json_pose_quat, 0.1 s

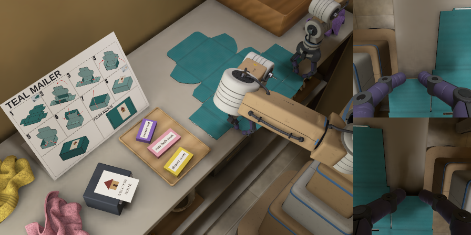R 354 -182 22, 0 -2 -100, -100 1 0, 17, tips 0 -17 147, 0 17 147. L 360 181 20, 0 1 -100, 100 0 0, 15, tips 0 16 146, 0 -16 147. Base. Camera 6 889 1150, 39 -43 -81, -73 -69 1
{"right": {"position": [0.354, -0.182, 0.022], "rotation": [0.007, 0.704, -0.710, 0.005], "gripper": 0.017, "thumb": [0.000, -0.017, 0.147], "index": [0.000, 0.017, 0.147]}, "left": {"position": [0.360, 0.181, 0.020], "rotation": [0.005, -0.707, -0.707, -0.004], "gripper": 0.015, "thumb": [0.000, 0.016, 0.146], "index": [0.000, -0.016, 0.147]}, "base": [0.000, 0.000, 0.000]}

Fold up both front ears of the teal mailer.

{"right": {"position": [0.354, -0.175, 0.035], "rotation": [0.003, 0.707, -0.708, -0.001], "gripper": 0.016, "thumb": [0.000, -0.016, 0.146]}, "left": {"position": [0.360, 0.174, 0.033], "rotation": [0.001, -0.707, -0.707, 0.000], "gripper": 0.021, "thumb": [0.000, 0.018, 0.147], "index": [0.000, -0.019, 0.148]}}
